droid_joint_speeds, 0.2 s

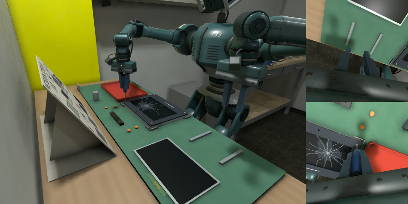R joints 102 26 -104 84 -78 83 -159, 515 -110 110, 0 0 -100, 57 -82 0, 17. L joints 131 74 -121 108 -77 95 -139, 397 379 181, 0 0 -100, 15 -99 0, 30. Torso joints 383. Base. Camera 834 639 392, -49 -77 -41, -84 53 2

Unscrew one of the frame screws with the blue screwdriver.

[0.02, 0.00, 0.01, 0.00, 0.02, 0.03, 0.00, 1.00, 0.00, 0.00, 0.00, 0.00, 0.00, 0.00, 0.00, 0.73, 0.000, 0.000, 0.000, 0.00]
